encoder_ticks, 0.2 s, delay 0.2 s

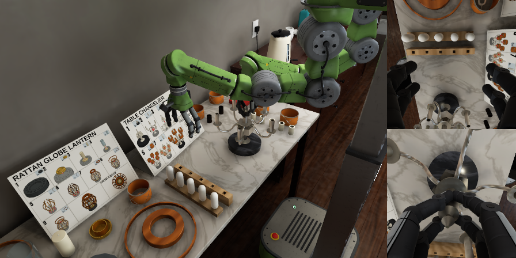R joints -41 -14 58 66 129 136 -15, 395 72 204, 3 3 -100, -100 -8 -4, 0, tips 20 -3 146, 18 7 148, -18 4 147, -18 -2 146. L joints 35 -9 88 36 116 153 -102, 442 450 327, 0 0 -100, 100 -5 0, 100, tips 18 58 147, 18 -58 147, -18 -58 147, -18 58 147. Torso joints 822. Base. Camera -178 1033 923, 56 -58 -58, -75 -65 -8
1587,1886,2707,2796,3516,3594,1874,0,20,-3,146,18,7,148,-18,4,147,-18,-2,146,2445,1945,3046,2460,3370,3784,892,100,18,58,147,18,-58,147,-18,-58,147,-18,58,147,822,0,0,2048

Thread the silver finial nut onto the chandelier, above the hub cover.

1570,1948,2603,2863,3437,3667,2445,0,19,9,140,18,-14,137,-18,-14,138,-18,13,138,2445,1943,3048,2461,3369,3785,891,101,18,58,147,18,-58,146,-18,-58,147,-18,58,146,822,0,0,2048
